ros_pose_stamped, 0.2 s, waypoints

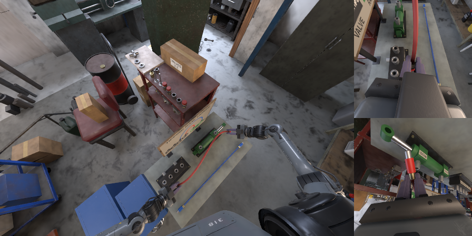R 361 -482 182, 46 47 -75, -87 38 -30, 14. L 154 -5 190, 24 -77 -59, -97 -21 -13, 14. Base. Camera 218 -20 1027, 40 -14 -90, -33 -95 0
right_pose: {position: {x: 0.3613, y: -0.4816, z: 0.1819}, orientation: {x: -0.553, y: 0.756, z: 0.056, w: 0.346}}
right_gripper: {position: 0.0142}
left_pose: {position: {x: 0.1543, y: -0.0050, z: 0.1903}, orientation: {x: 0.676, y: -0.582, z: 0.385, w: 0.237}}
left_gripper: {position: 0.0142}
base: {forward: 0.0000, left: 0.0000, turn_left: 0.000}

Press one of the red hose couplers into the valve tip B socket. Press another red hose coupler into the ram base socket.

right_pose: {position: {x: 0.3604, y: -0.4553, z: 0.1887}, orientation: {x: -0.497, y: 0.768, z: 0.080, w: 0.395}}
right_gripper: {position: 0.0000}
left_pose: {position: {x: 0.1690, y: -0.0109, z: 0.1938}, orientation: {x: 0.687, y: -0.535, z: 0.426, w: 0.247}}
left_gripper: {position: 0.0003}
base: {forward: 0.0001, left: 0.0000, turn_left: 0.000}
